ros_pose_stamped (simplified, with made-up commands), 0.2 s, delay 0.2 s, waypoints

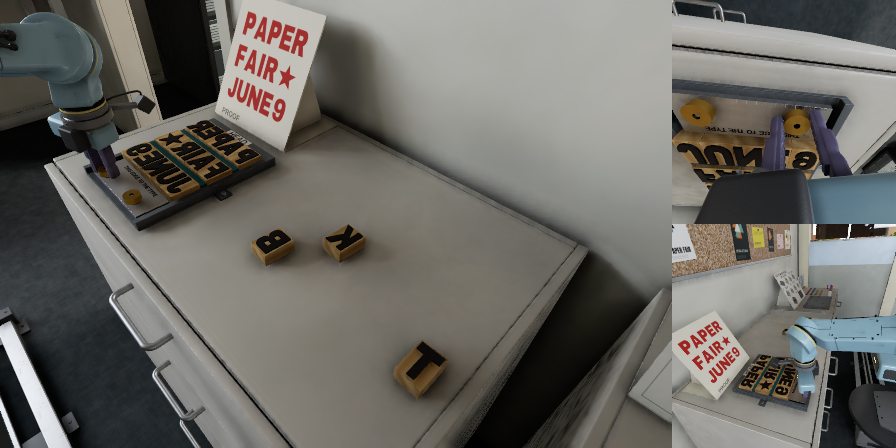R 442 399 33, 0 0 -100, -32 95 0, 26. Base. Camera 305 -266 434, 53 52 -67, 71 -70 2
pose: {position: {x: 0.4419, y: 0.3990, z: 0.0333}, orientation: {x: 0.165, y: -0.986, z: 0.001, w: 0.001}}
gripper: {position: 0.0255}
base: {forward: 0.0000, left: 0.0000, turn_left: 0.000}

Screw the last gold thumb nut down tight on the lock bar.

pose: {position: {x: 0.4409, y: 0.3983, z: 0.0333}, orientation: {x: 0.039, y: -0.999, z: 0.000, w: -0.003}}
gripper: {position: 0.0159}
base: {forward: 0.0000, left: -0.0001, turn_left: 0.000}
